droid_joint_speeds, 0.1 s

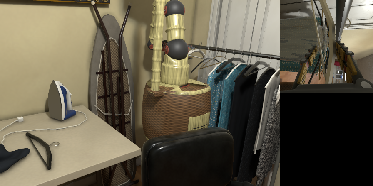R joints 22 21 21 118 -63 90 -107, 244 -350 416, -73 -67 -15, -11 -10 99, 59. Torso joints 297. Camera -987 1000 699, 76 -57 -32, -59 -81 4

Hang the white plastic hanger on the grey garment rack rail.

[-0.07, -0.04, 0.02, 0.06, 0.07, 0.00, 0.05, 0.62, 0.000]
